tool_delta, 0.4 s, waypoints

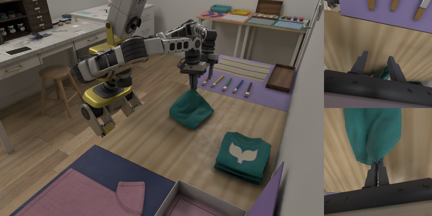R 155 541 981, 11 99 -10, -86 14 50, 4. L 229 558 1132, -8 95 -30, 85 -10 -52, 48. Base. Camera 660, 0 56 83, 100 -1 0

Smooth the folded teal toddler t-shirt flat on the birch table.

R504525492503500500501 L499500500499500500500 B500500500
